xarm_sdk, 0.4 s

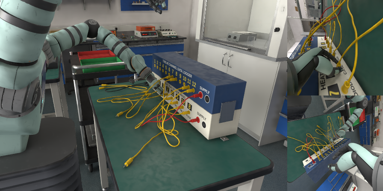R 504 -98 452, 45 -38 -80, 0 90 -43, 9, tips 13 24 104, 13 54 105, 5 37 63. L 630 142 55, 63 -3 -77, -1 100 -5, 6, tips 14 -27 104, 15 -54 105, 6 -37 52. Base. Camera 218 -733 458, 31 87 -39, 94 -34 -1
right.set_servo_cartesian([503.6, -98.0, 452.0, -151.8, 24.2, -167.5])
right.set_gripper_position(91)
right.move_thumb(12.8, 24.2, 104.2)
right.move_index(13.2, 54.2, 105.3)
right.move_middle(5.0, 36.6, 62.7)
left.set_servo_cartesian([629.8, 142.3, 54.9, -176.5, 39.3, -177.4])
left.set_gripper_position(60)
left.move_thumb(14.4, -27.2, 104.3)
left.move_index(14.9, -53.6, 105.2)
left.move_middle(5.8, -37.4, 52.3)
base.move(0.0, 0.0, 0.0)

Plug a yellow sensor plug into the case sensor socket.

right.set_servo_cartesian([503.6, -98.1, 451.9, -151.8, 24.2, -167.5])
right.set_gripper_position(92)
right.move_thumb(12.9, 24.3, 104.2)
right.move_index(12.4, 55.2, 105.4)
right.move_middle(4.9, 36.6, 62.8)
left.set_servo_cartesian([619.0, 140.5, 52.6, -175.8, 40.5, -172.8])
left.set_gripper_position(106)
left.move_thumb(13.4, -23.2, 104.3)
left.move_index(12.7, -55.8, 105.2)
left.move_middle(4.8, -36.1, 59.9)
base.move(-0.1, 0.0, 0.0)
